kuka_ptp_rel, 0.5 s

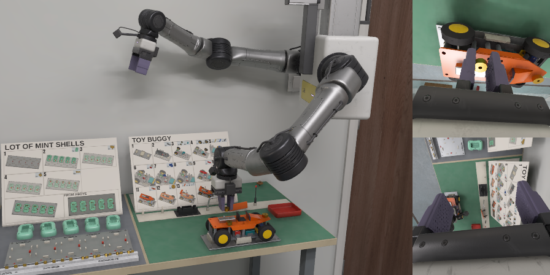R joints 92 -4 -55 43 58 -98 20, 703 20 1334, 29 11 -95, 34 -94 0, 94. L joints 50 42 -88 110 53 -77 -5, 393 175 889, 0 0 -100, -97 -24 0, 19. Torso joints 487. Base. Camera 516 1584 1496, -4 -97 -25, -100 3 2

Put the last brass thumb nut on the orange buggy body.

R: PTP_REL {A1 0.03, A2 -0.07, A3 0.00, A4 -0.11, A5 0.00, A6 0.05, A7 -0.02}
L: PTP_REL {A1 -0.73, A2 0.32, A3 -0.06, A4 -2.60, A5 -0.13, A6 2.03, A7 -2.20}
L: GRIP(8.7)
